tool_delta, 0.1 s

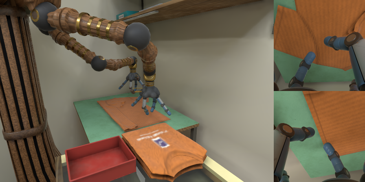R 73 457 1081, 0 100 0, 59 0 81, 36, tips 0 -28 179, 144 0 160, 0 28 179, -145 0 158. L -43 449 1555, -1 100 0, -36 0 -93, 35, tips 0 27 179, 144 0 159, 0 -27 178, -145 0 159. Base. Camera 1377, -1 28 96, 100 3 0

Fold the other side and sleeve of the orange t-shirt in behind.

R490524488500499512501t500500500i503500497m500501500r499500499 L513476487500501515501t500500501i503500497m500500501r499500500 B500500500
